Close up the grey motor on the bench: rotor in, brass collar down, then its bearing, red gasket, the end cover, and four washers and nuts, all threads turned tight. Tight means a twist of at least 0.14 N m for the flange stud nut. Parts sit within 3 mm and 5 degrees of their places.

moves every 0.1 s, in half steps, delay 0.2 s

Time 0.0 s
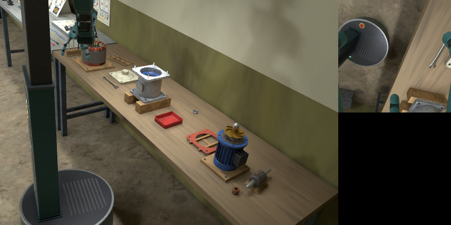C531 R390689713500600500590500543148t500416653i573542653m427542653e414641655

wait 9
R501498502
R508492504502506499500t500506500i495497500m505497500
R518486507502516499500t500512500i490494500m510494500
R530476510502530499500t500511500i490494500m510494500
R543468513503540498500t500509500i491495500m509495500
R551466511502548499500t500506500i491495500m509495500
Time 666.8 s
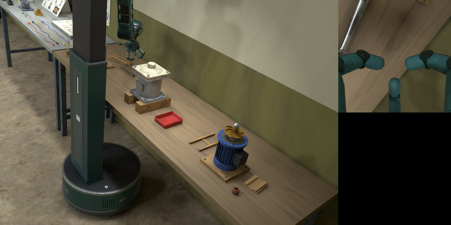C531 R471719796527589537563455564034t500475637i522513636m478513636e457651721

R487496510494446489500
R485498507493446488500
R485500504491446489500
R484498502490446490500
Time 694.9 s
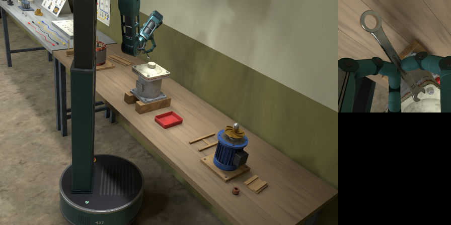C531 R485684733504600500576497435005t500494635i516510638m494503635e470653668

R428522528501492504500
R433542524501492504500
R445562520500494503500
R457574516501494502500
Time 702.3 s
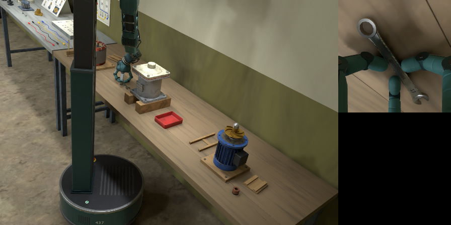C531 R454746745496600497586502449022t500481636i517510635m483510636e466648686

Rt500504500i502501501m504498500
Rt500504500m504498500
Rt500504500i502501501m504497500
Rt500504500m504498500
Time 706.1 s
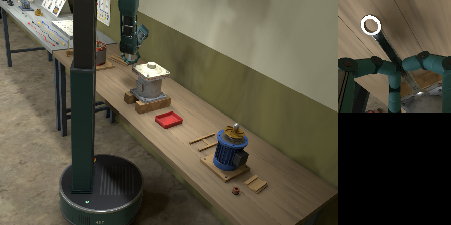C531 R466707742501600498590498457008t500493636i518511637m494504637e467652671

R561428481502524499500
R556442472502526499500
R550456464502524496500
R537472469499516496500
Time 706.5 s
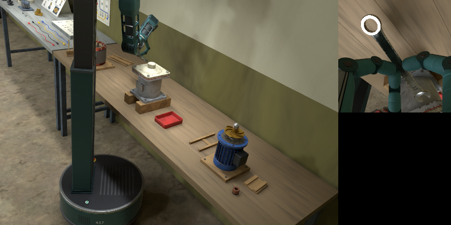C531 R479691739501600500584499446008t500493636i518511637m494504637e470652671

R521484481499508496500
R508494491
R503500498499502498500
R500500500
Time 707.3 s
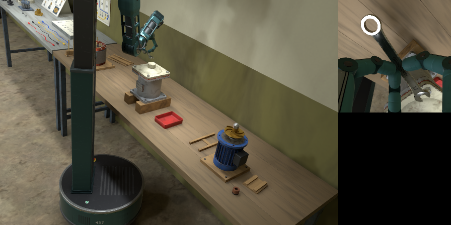C531 R488684733504600500576497435008t500493636i518511637m494504637e471653668

R503522500
R501520502
R501512502
hold
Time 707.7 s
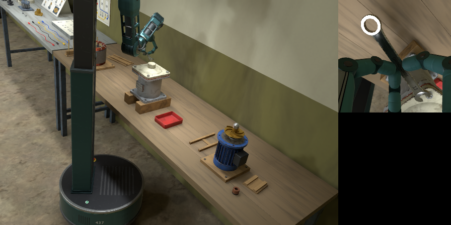C531 R488687733504600500576497435008t500493636i518511637m494504637e470653667

hold
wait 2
R503500498502500499500
R506498495503502498500
R508498491505502496500
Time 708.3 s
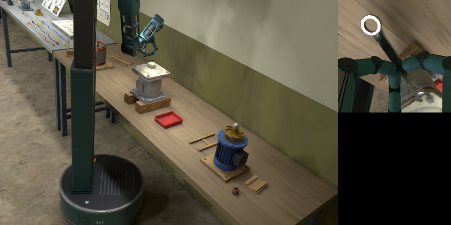C531 R488689733504600500576497435008t500493636i518511637m494504637e470653667

R508500491504502495500
R507500490
R505498491
R504500495
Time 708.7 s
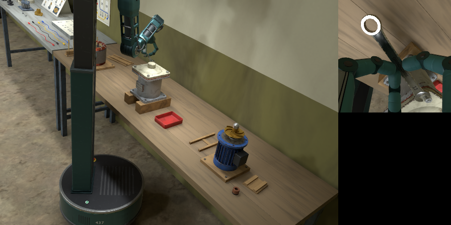C531 R490689732507600502575497434008t500493636i518511637m494504637e469653664

R503500498
hold
hold
hold
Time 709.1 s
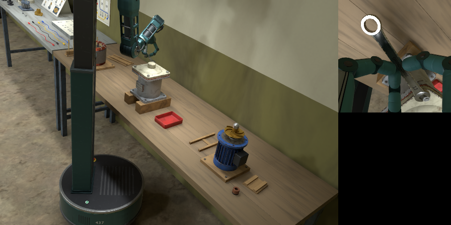C531 R491689730507600502575496433008t500493636i518511637m494504637e469654664

R500500497500500503500
R502500496498500504500
R504502495498500504500
R506502495497502502500
R508500497497506502500
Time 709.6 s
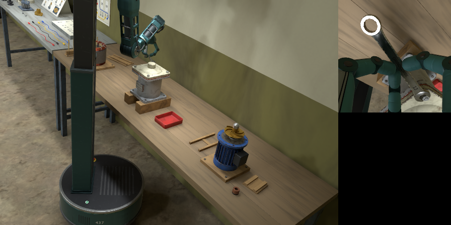C531 R491689730506600502575497434008t500493636i518511637m494504637e469653664

R511500501498512501500
R516500505498522501500
R520500507500528500500
R523500507500532500500
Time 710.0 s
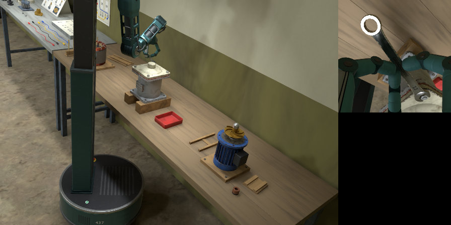C531 R493689729504600500572497430008t500493636i518511637m494504637e470653665

R528500506500534500500
R528498504500536500500
R528498504502536499500
R528500501502536499500
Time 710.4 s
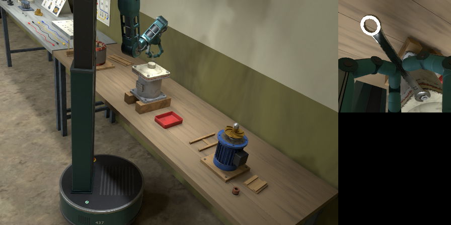C531 R498689731503600499553497416008t500493636i518511637m494504637e471653665

R529500498502536499500
R528498496500534500500
R528500496500534500500
R528500494499534498500
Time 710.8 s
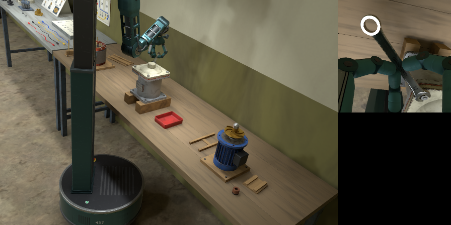C531 R504689731503600499529498404008t500493636i518511637m494504637e471653665

R528500491499534498500
R527500489500532500500
R523500490500530500500
R517498492500522500500
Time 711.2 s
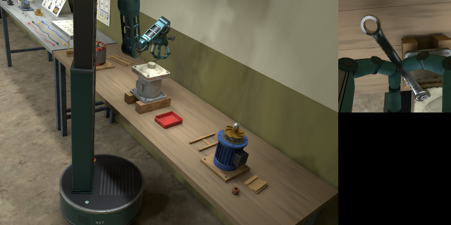C531 R509689730502600497503497400008t500493636i518511637m494504637e471653664

R511498494500512500500
R508500497
hold
hold
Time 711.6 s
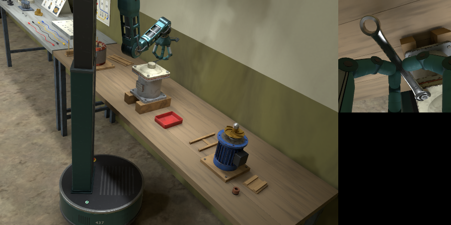C531 R513689729501600497487497401008t500493636i518511637m494504637e471653664

hold
R508500497500504500500
R512500493500510500500
R519500488499516498500
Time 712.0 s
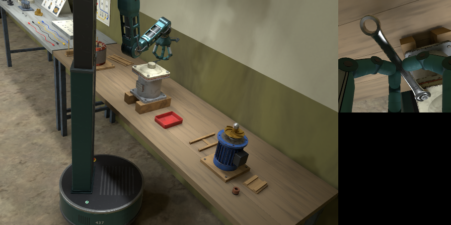C531 R513689729501600497486497401008t500493636i518511637m494504637e471653664

R522500486499524498500
R524500482500526500500
R524498482500526500500
R519500485500520500500
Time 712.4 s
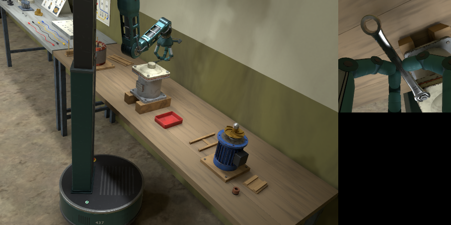C531 R516689727501600497471497404007t500493636i518510637m494504637e471653663

R514500489500512500500
hold
R508498494499502498500
hold
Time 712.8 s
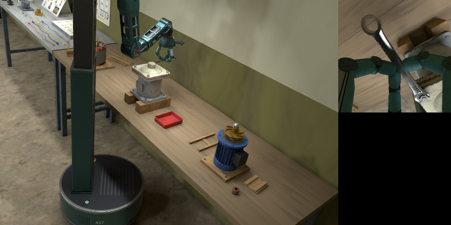C531 R518689724500600497459497409007t500493636i518510636m493504637e471653663

hold
R508500494500502500500
R510500493500506500500
R511500489500510500500
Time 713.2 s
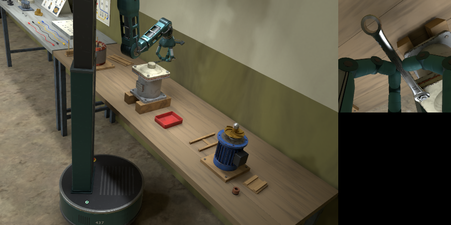C531 R518689724501600497458497409008t500493636i518510637m493504637e471654663

R513500485500514500500
R513500485499514498500
R511500489499510498500
R508500491
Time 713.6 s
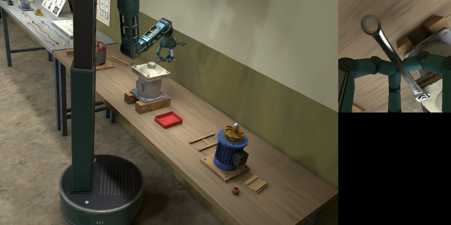C531 R520689723500600497450498413008t500493636i518510637m493504637e470654662

hold
R507500492498500501500
hold
hold
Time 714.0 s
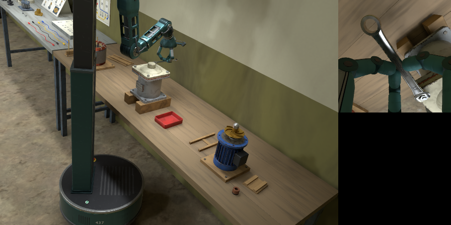C531 R520689722501600497447498415008t500493636i518510637m493504637e470654662

R505500496
R503500498500498500500
R500500500500496500500
R500500503500494500500
R502500506
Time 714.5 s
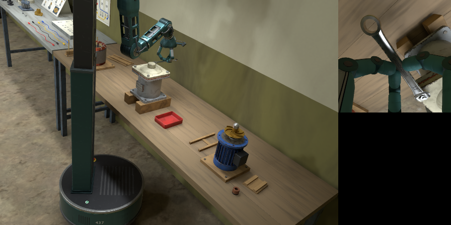C531 R520689722500600497448497415008t500493636i518510637m493504637e470654662

R507500510
R515498516
R520496520
R519488518
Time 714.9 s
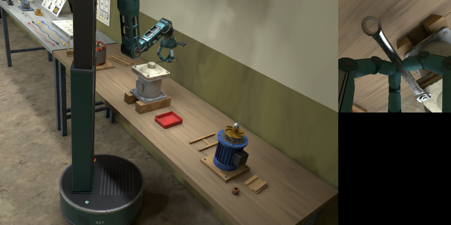C531 R520689723500600497449497414008t500493636i518511637m493504637e471653663

R513482513
R505476506t500503498i494497496m505497496
R498476501t500504498i493496496m506497496
R497484500t500504497i493496495m507496495
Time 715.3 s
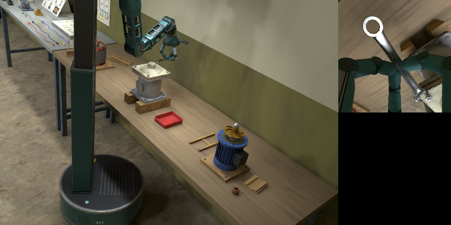C531 R524686727500600497449497414006t500493636i518510637m494503636e474653666

Rt500505497i492495495
Ri491495494m508495493
Rt500506496m509495493
R500498500i490494493m510494492
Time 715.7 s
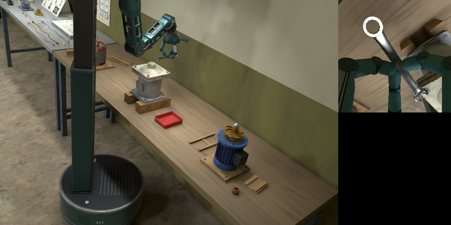C531 R523684727500600497450498414006t500493636i518510637m494503636e475652668

R495488504500496500500t500507495
R490474510502492499500i489493492m511494491
R479452519504484495500t500508494i488493491m512493490
R468434524505476494500i487493491
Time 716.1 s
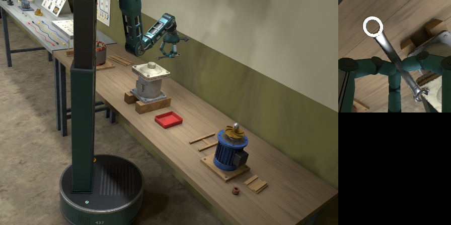C531 R523683727500600497451497413006t500493636i518510637m494503636e475652668

R454434528505470494500t500509494i487492490m513493489
R441444525504466495500i486492490
R433464521500462497500t500510493i485492489m514492488
R428480518499462498500i485491488m515492487
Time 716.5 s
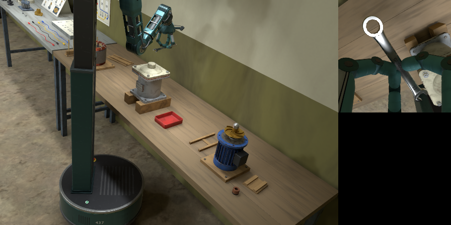C531 R515669733506600501469503405006t500494636i517510637m494503636e476651671

R427496513498464501500t500511492i484491487
R426506506497464502500m516491486
R426514499495462504500t500512491i483490486m516490485
R428518495495462504500
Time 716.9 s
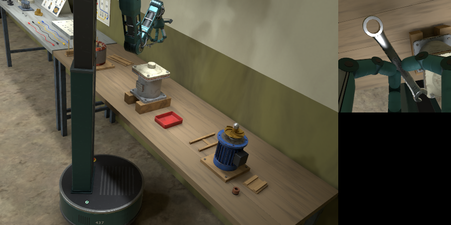C531 R499666736506600502496502400005t500494635i517510637m494503636e473652673

R430520488495464504500i482489485m518490484
R431522482495464504500t500513490i481489484m518490483
R435522477495464504500i481489483m519489482
R438520472495464504500t500514489i480488483
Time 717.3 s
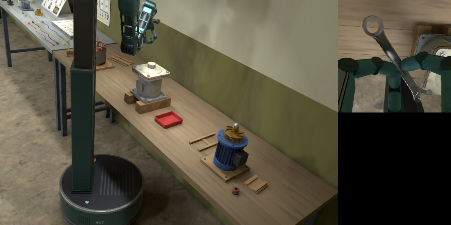C531 R484670735504600500524499403005t500494635i517510637m494503636e469653669

R444518467496462505500i479488482m520489481
R448516465496462505500t500515488i479488481m520488480
R454512463498464504500i478488480
R457510460498464504500t500516487i478487479m521488479
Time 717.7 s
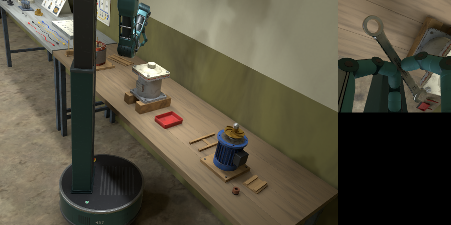C531 R470674728502600498551497414005t500494635i517510638m494503636e465654662

R463510458500464503500i477487478m522487478
R467508457501462502500t500516486m522487477
R471510456503462500500t500517486i477486477
R474512457503464500500t500517485i476486476m523487476
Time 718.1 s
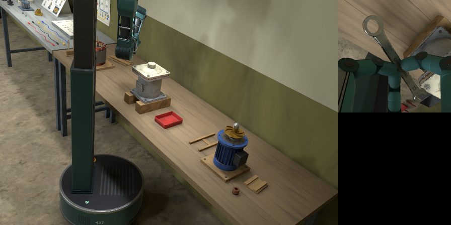C531 R461677719501600498572498431005t500494635i517510638m494503636e463654655

R480518457502466499500m524486475
R488524461502470499500t500518484i475486474m524486474
R494526469500478497500
R498522481499486498500i474485473m525486472
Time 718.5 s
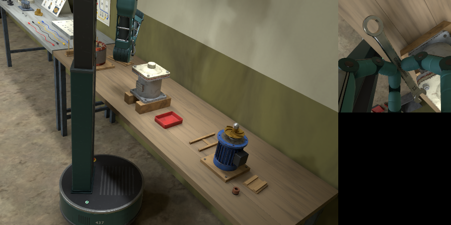C531 R456680710502600501588498453005t500494635i517510638m494503636e462654645

R501514492t500519483
R500504497i473485472m526485471
hold
hold
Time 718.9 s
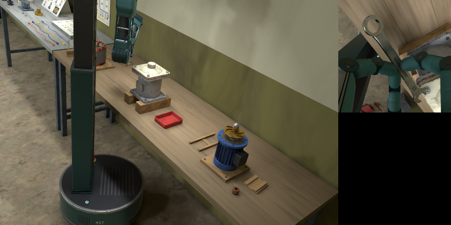C531 R456684706503600501592498461005t500494635i517510638m494503636e461653640

R500500507
R499500518500502500500
R498500534500504500500
R498500550500506500500
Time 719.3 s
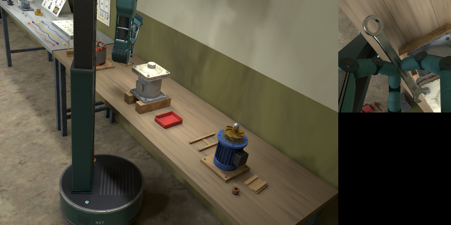C531 R456684707503600501592498461004t500494635i517510638m494503636e461653640

R496504564500508503500
R496512574500508503500
R496526574500508503500
R496542566501508502500
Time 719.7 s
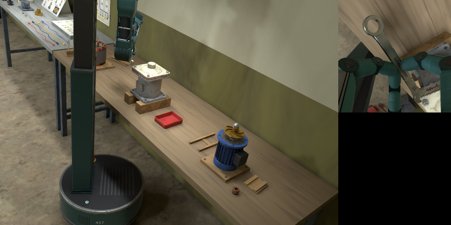C531 R455684717502600500590498457004t500494635i517510638m494503636e463654650

R497558552501508502500
R499570541501506502500
R500576536503504500500
R498578534503504500500
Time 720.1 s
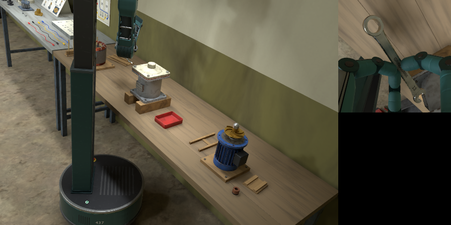C531 R454695732501600499587499451004t500494635i517510638m494503636e464654660

R499578531502504499500
R499578531502506499500
R498578530503504498500
R497578525505504494500
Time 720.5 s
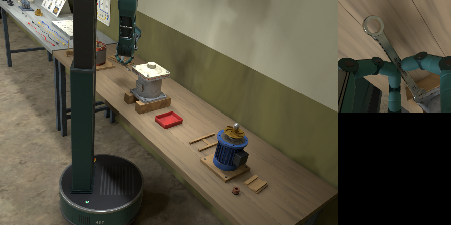C531 R454712740501600500586499448004t500494635i517510638m494503636e464654664

R498580517509502485500
R497580510513502480500
R497572502513500477500
R499562498513500477500
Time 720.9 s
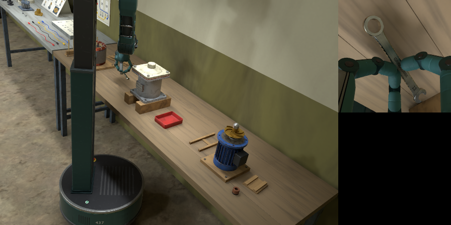C531 R454728745506600503584496446004t500494635i517510638m494503636e463653670

R499548498511500481500
R499534498507500490500
R500522500
R500516500t500518484i475485474m524486474
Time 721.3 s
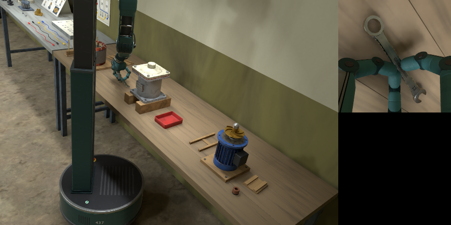C531 R454742745523597511582487445004t500494635i517510638m494503636e461652671

Rt500515487i478488479m521488479
Rt500516487i478487478m522487478
Rt500518485i475486475m524486475
Rt500519482i473485471m525485471
